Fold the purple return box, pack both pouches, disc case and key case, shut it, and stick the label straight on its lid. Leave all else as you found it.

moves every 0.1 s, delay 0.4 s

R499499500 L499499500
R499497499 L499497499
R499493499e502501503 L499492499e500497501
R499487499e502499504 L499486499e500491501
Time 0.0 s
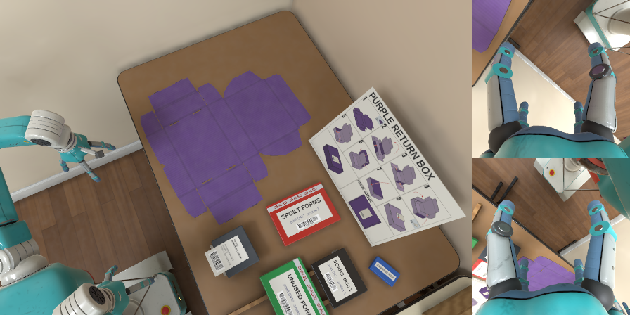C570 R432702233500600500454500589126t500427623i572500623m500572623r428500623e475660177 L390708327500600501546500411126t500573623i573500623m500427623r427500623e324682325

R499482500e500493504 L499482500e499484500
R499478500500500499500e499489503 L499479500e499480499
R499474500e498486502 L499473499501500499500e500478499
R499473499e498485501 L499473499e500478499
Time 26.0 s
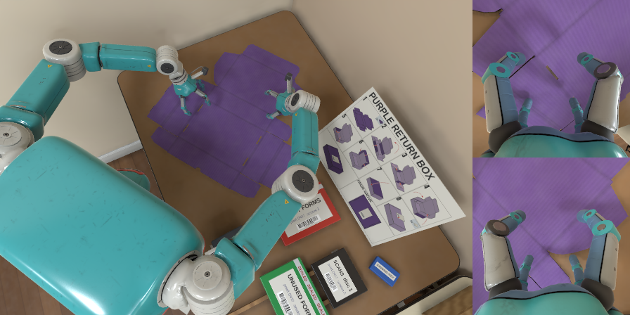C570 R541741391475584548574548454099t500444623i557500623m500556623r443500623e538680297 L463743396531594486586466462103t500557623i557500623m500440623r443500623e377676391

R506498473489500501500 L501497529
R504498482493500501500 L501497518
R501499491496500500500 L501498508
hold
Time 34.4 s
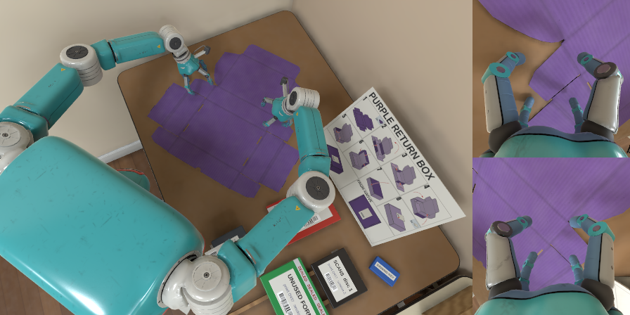C570 R532735379470591528574541446088t500455623i543500623m500557623r457500623e546674292 L465747419531594486586466463098t500557623i557500623m500446623r443500623e389678388

R467510517501497496500t500515496i475500492m500470498r525500492
R477514511t500504500i499500500m500495500r501500500 Lm500496499
R487516507501499499500m500495500
R493517504m500495499
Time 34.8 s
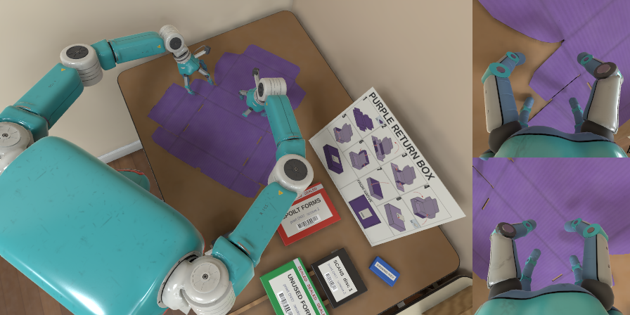C570 R513738390475593529580536452080t500464623i534500623m500557623r466500623e535675302 L465747419531594487586466463099t500557623i557500623m500445623r443500623e389678388

R496514501i505500501m500488499
R498509500t500512496i484500495m500483496r516500495 Lm500497500
R499503500t500500499i501500500m500495500r499500500
Rt500497501i504500501m500499501
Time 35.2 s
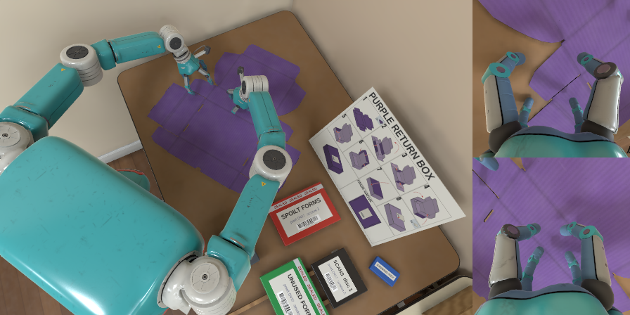C570 R504745395477593529582534455061t500469623i529500622m500543624r471500622e523677309 L465747419531594487586466463100t500557623i557500623m500443623r443500623e389678388

Rt500494502r492500502
hold
hold
R500502500m500502501
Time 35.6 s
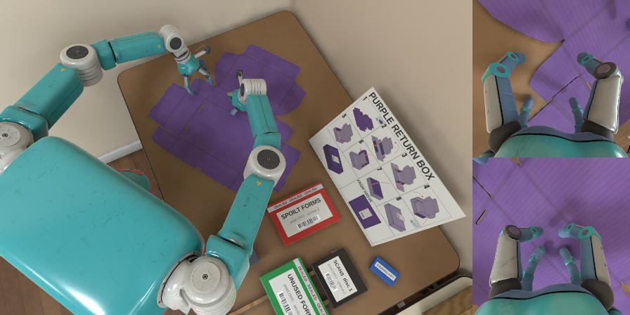C570 R503749395477593529582534455044t500473622i526500622m500530622r474500622e519679310 L465747419531594487586466463100t500557623i557500623m500443623r443500623e389678388

R500504500
R499504499 Lm500498500
R499505499m500504502
R499506499m500505502
Rm500507503 Lm500499500
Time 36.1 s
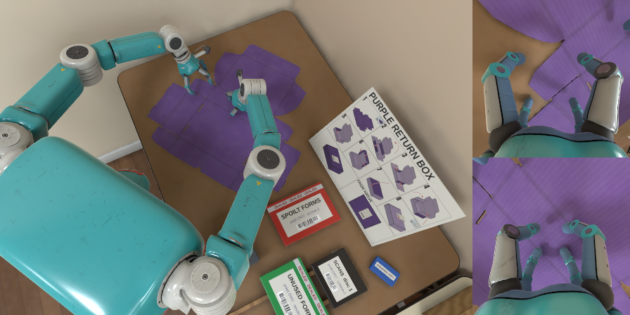C570 R503749395477593529582534455048t500469623i532500623m500530622r469500623e519679310 L465747419531594487586466463101t500557623i557500623m500443623r443500623e389678388

R498505500m500508503
Rm500509503
Rm500510504
Rm500511504
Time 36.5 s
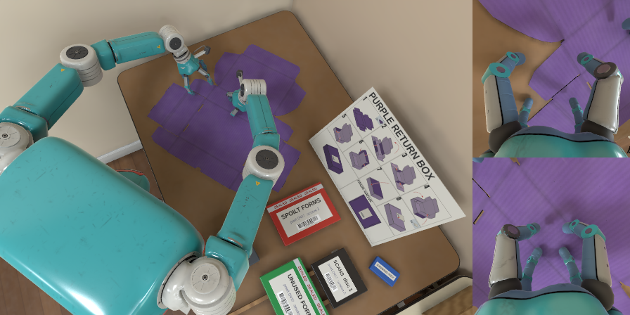C570 R504749395478593529583534455046t500469623i532500623m500528621r469500623e519680310 L465747419531594487586466463101t500557623i557500623m500442623r443500623e389678388

Rm500512504 L500500500m500500501
R498506500 L501500499
Rm500513505 L504500498
Rm500514505 L507501496m500501500
Rm500515505 L509501495
Rm500516505 L511501495m500503500
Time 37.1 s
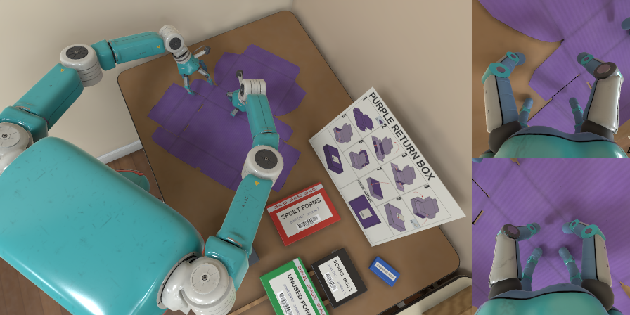C570 R504749395478593529583533455046t500469623i532500623m500528621r469500623e518680310 L465747419531594487586466463101t500557623i557500623m500442623r443500623e389678388

L511501495499501499500
Rm500517505 L508501496
L507501497m500504500
Rm500518504 Lm500506501
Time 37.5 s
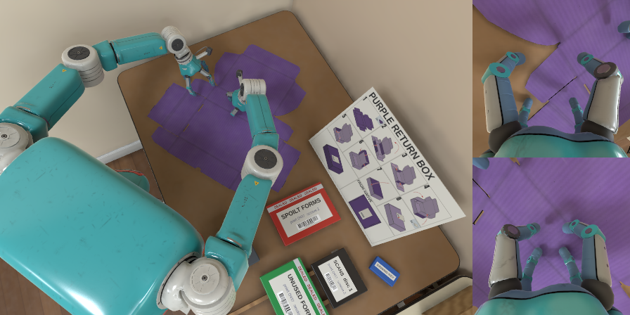C570 R504749395478593529583533455046t500469623i532500623m500528622r469500623e518680310 L467747418531594487587466463102t500557623i557500623m500441623r443500623e391678387

Rm500518504 Lm500508501
R499507499m500519504 L502502498m500509502
Lm500510502
Rm500519503 Lm500511502
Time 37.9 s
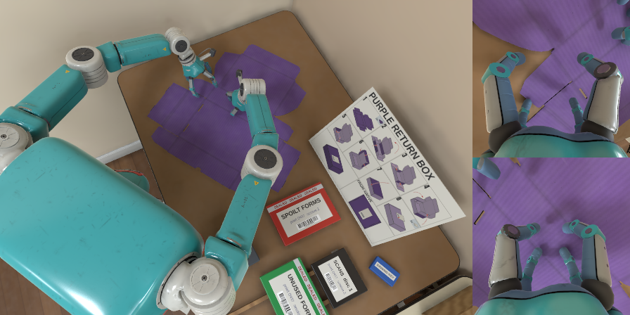C570 R503749395478593529583533455047t500469623i532500623m500529623r469500623e518679310 L470747416531594486586466463106t500557623i557500623m500438622r443500623e394678386

Rm500520503 Lm500512502
L505501497m500512502
Rm500520503 L506501496499500498500m500513502
L505498497498500495500m500514502
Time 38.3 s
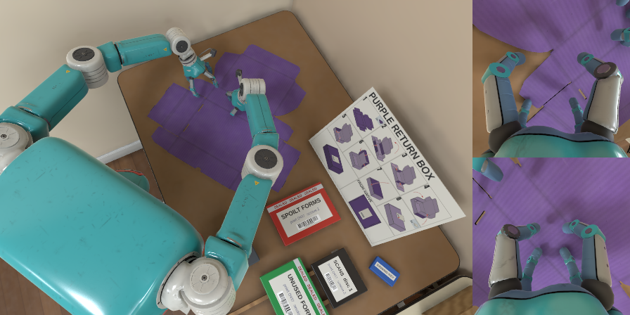C570 R503749395478593529583533455048t500469623i532500623m500530623r469500623e518679310 L470747416530594487586467462105t500557623i557500623m500439622r443500623e394678386

Rm500520503 L503496498496500491500m500517503
L501493498493500486500m500518503
R501507499m500520503 L499491499492501482500m500520502
Rm500521503 L498491499492501481500m500522502
L497490500491500481500m500522502
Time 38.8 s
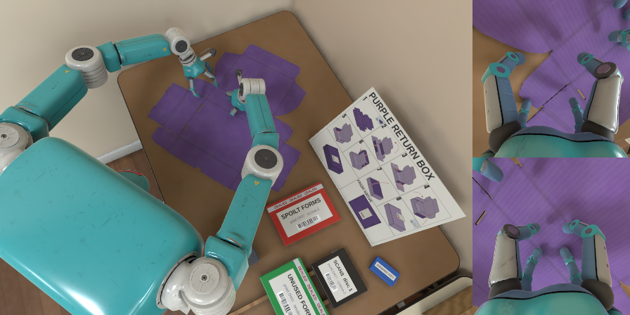C570 R503749395478593529583533455049t500469623i532500623m500531623r469500623e518679310 L470746416532594487586465463107t500557623i557500623m500437622r443500623e394678387

L497489501491500482500m500523501
Rm500518502 L497489501492500483500m500523501
Rm500517502 L498488501493500483500m500523501
R499508498 L498488501494500485500m500514500
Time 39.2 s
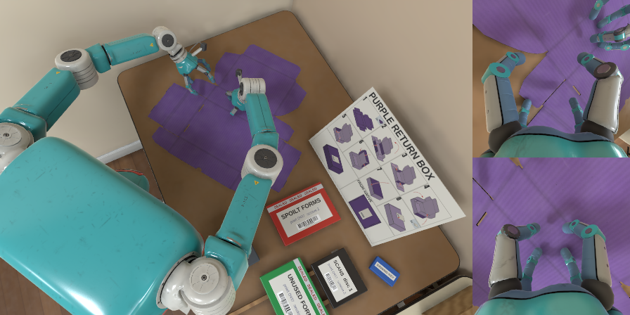C570 R503748395478593529583533455051t500469623i532500623m500533623r469500623e518679310 L468743417553581477574442467106t500557623i557500623m500438623r443500623e384682388

R499507498m500516502 L495489502495500489500m500492500
L496488501497500492500m500485499
Rm500515502 L500488500498500496500m500487499
Rm500514503 L502487499
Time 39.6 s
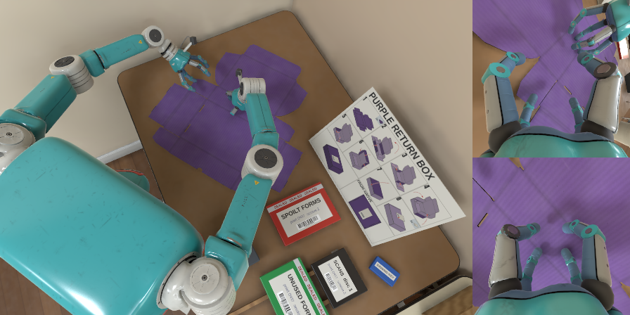C570 R503748395478593529583533455052t500469623i532500623m500534623r469500623e518679311 L467738417571564469558423474085t500557623i557500623m500458624r443500623e377688386

L503489499500500501500m500496500
Rm500513503 L502493499501500503500
L497496502503500507500
Rm500512502 L492502506505500512500
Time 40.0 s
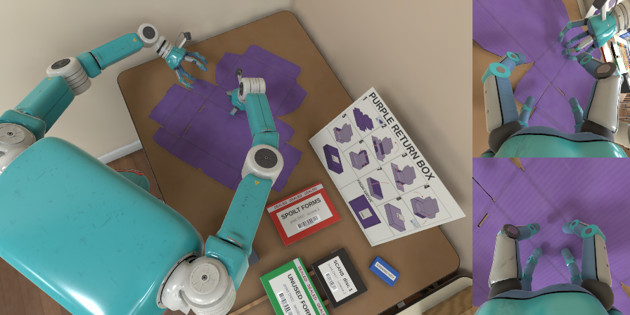C570 R503748396478593529583533455053t500469623i532500623m500534623r469500623e518679310 L466733418576556467551417478097t500557623i557500623m500447623r443500623e374689386

L491515507506500514500
L494526506506500513500
Rm500512503 L500528501506500512500
Rm500511503 L506522498505500512500
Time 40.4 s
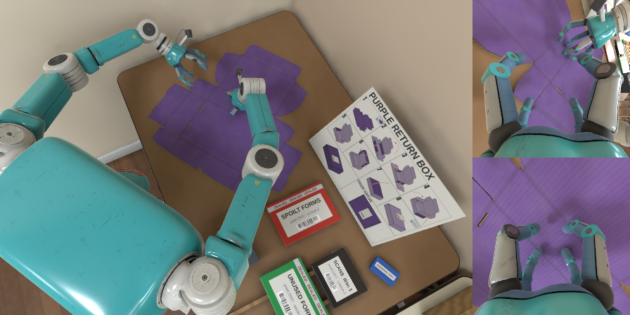C570 R503748395479593529583533455052t500469623i532500623m500534624r469500623e518679310 L465730418572562469557422475101t500557623i557500623m500443623r443500623e374686387

L509514495504500510500
L511505494504500508500
Rm500511503 L510502494502500505500
L509501495501500503500
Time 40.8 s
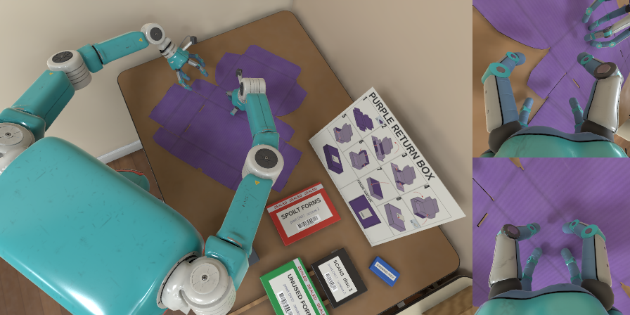C570 R503748395479593529583533455052t500469623i532500623m500534623r469500623e518679310 L464741420558577475571437469101t500557623i557500623m500443623r443500623e377684388

Rm500510502
L502500499m500501500
hold
Rm500510503
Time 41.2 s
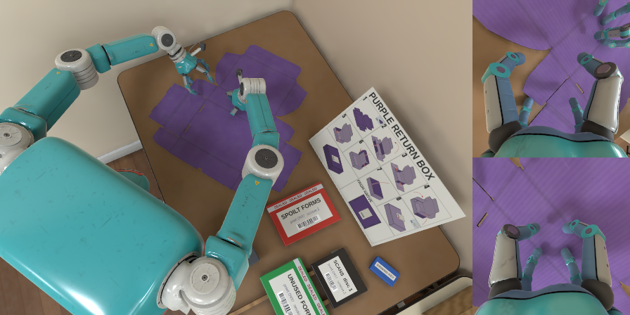C570 R504748395479593529583533455051t500469623i532500623m500533623r469500623e518679310 L467744418550584478577445466101t500557623i557500623m500443623r443500623e384682388

Rt500496500i504500500m500514502r496500500 Lm500503500
R497503497t500487500i512500500m500524500r487500500 L501501500501500502500
R496498497t500480500i520500500m500535498r479500500 L501502500502500505500m500503501
R498487497499501501500t500480500i521500500m500541495r479500500 L501503500504500509500
R501477497m500538493 L500504501506500513500
R511475493499501501500m500514497 L499504501507500515500
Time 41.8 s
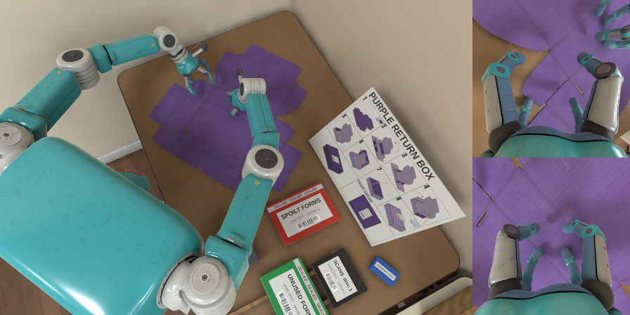C570 R504748395479593529583533455052t500468623i532500623m500533623r468500623e518679310 L468744417548585479578447466102t500557623i557500623m500442623r443500623e385682388

R525480486497502501500m500490502 L499504501506499514500
R537489480496504501500m500483504 L500502501505499511500m500499500
R543497476496504501500m500486503r499500500 L500501500504500507500m500498499
R545500474496504501500
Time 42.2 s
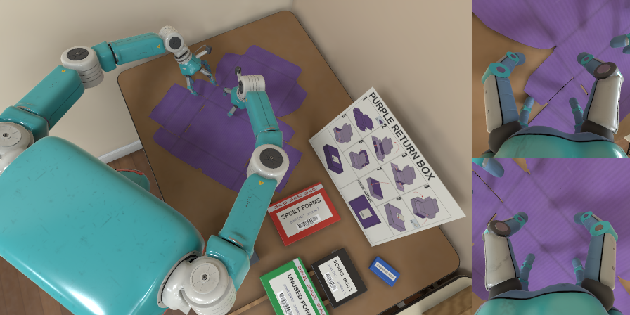C570 R503743395478593528582533454112t500446624i554500624m500571621r446500623e522676310 L468746418536592484584460463098t500557623i557500623m500446623r443500623e390679387

R545500474496504501500 L499499499500500501500m500499500
R545500474495504501500m500498500
R545501475495504500500
R541505478495504500500
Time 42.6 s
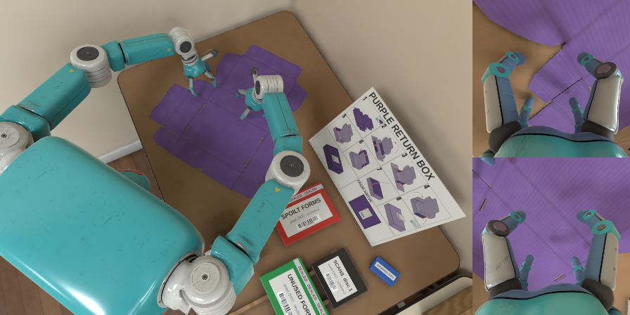C570 R517738387478594525580532449103t500444624i556500623m500560623r444500623e534673303 L468748418521597491589478461099t500557623i557500623m500444623r443500623e398676386

R534509481495503499500
R519515489496502498500
R507519495497501497500
R500516499498500497500
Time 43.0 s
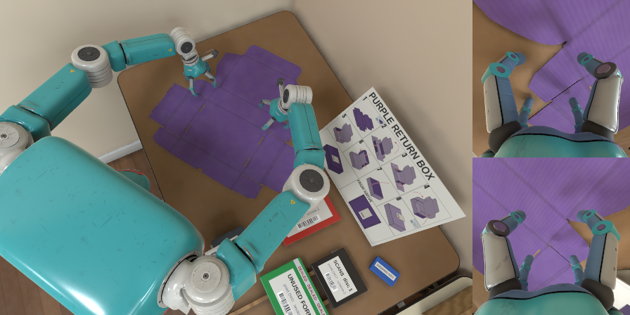C570 R538739376479596520576529442100t500444624i556500623m500557623r444500623e544673295 L468748418520598491590478461101t500557623i557500623m500443623r443500623e398676386

R499510500498500497500
R500504500
R499500500
hold
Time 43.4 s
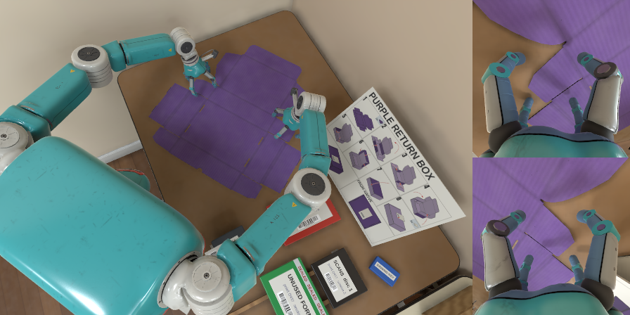C570 R547746370482597514575523438100t500444624i556500623m500557623r444500623e544675294 L468748418520598491590478461101t500557623i557500623m500443623r443500623e398676386

hold
R498499500 L501500499
R496499502501499500500 L503501497
R493499504 L506501495
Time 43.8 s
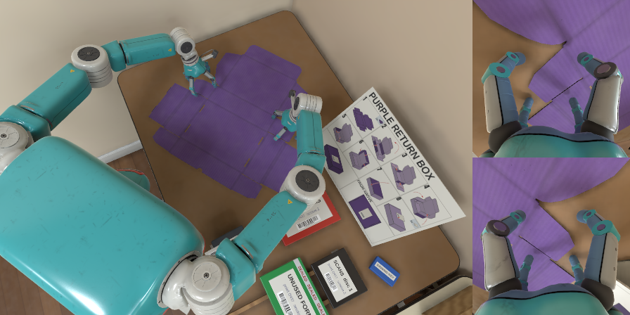C570 R547749370484598513575520437100t500444624i556500623m500557623r444500623e542676296 L468748418520598491590478461101t500557623i557500623m500443623r443500623e398676386

R492499505 L508501494
R492499505 L509501493
R492499504 L508501493m500503500
R493499503m500498501 L507501494m500505500
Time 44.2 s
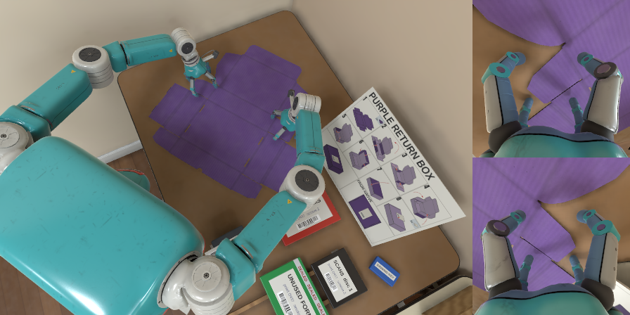C570 R546749371484598513576520438100t500444624i556500623m500557623r444500623e542676296 L469749418520598491590479461101t500557623i557500623m500442623r443500623e399677385

R495500502m500495501 L505501495m500507501
R497501501 Lm500510502
Rm500492502 L502501497m500511502
Rm500491502 Lm500512502
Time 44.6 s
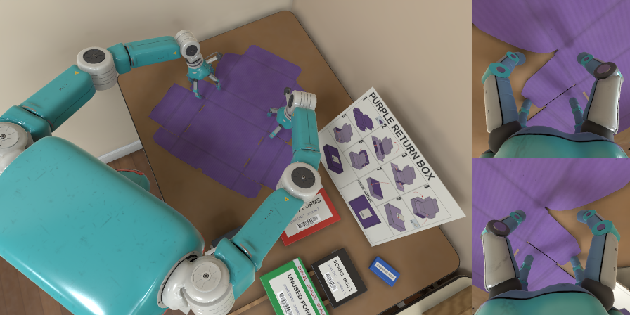C570 R543749373484598513576520438103t500444624i556500623m500560622r444500623e540676298 L472749416519598492590479461106t500557623i557500623m500437622r443500623e402677384

Rm500489502 Lm500513503
R498500500502500502500m500488502 L501500498499500498500m500514503
R499497499506500508500 L500497498496500492500m500515503
R500494497510500513500m500487502 L498494499493500485500m500516502
R501493496512500515500m500485502 L497493499492501481500m500517502
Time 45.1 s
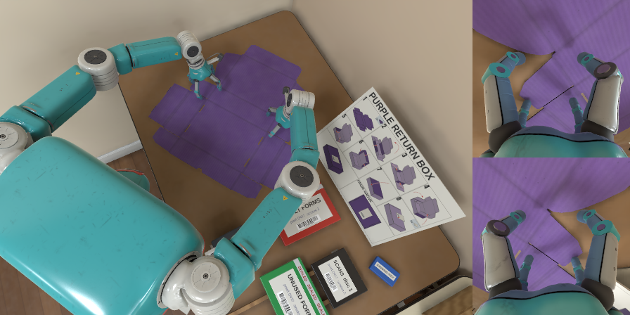C570 R543749374485598513576520438105t500444623i556500623m500562622r444500623e539676298 L473749416519598492590480461106t500557623i557500623m500437621r443500623e403677383

R501493497513499516500m500484502 L497493499491501481500m500518502
R501493497513499517500m500483501 L497494499491500481500m500519502
R502493497513500517500m500482501 L498494499491500480500m500520502
R502494496513500516500m500481501 L497494499491500480500m500521502
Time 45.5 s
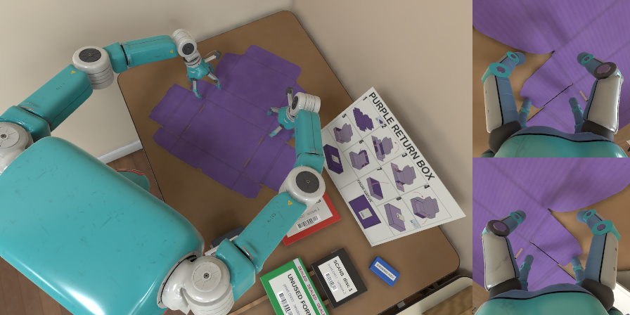C570 R543747373477595520574530439105t500444623i556500623m500562622r444500623e543677294 L472747416528595488587470462106t500557623i557500623m500438622r443500623e397678386

R502493496513500516500m500480502 L497494499492500480500m500522502
R502492497512500515500m500479502 L498494499492500482500
R501492498511500514500 L499493499493501483500m500523502
R499491498509499512500m500478501 L500491498494501485500
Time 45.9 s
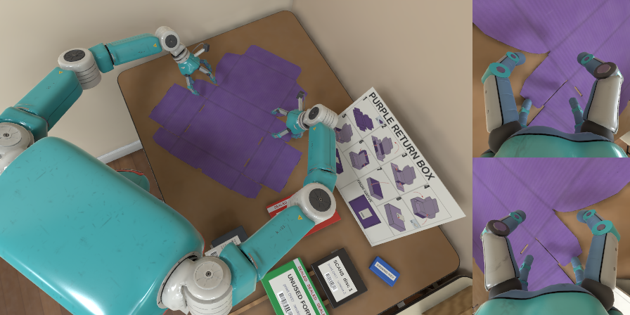C570 R545743372457583535565555447105t500444623i556500623m500562622r444500623e549682286 L469744417550584478577445466105t500557623i557500623m500438622r443500623e385682387

R497490499508499510500m500477501 L501489497495500488500m500524501
R495491501506500507500m500476501 L502491496496500492500
Rm500475501 Lm500525501
Rm500475501
